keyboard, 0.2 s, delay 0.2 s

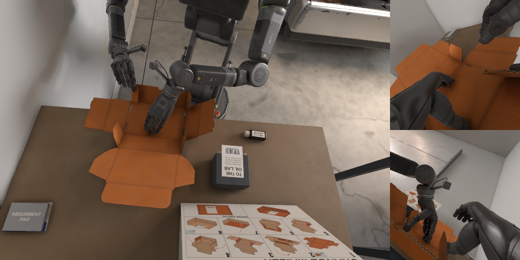R -167 669 479, 31 39 -87, 14 -92 -37, 65, tips 13 7 124, 21 86 125, 4 87 125, -13 87 122, -27 88 110. L -79 754 392, -12 99 2, 53 4 85, 96, tips 15 12 123, 21 -105 125, 4 -105 125, -13 -105 122, -28 -103 103. Base. Camera 1570, 9 90 42, 99 -10 0

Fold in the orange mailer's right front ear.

R> d6 f6 w1 i1 x3
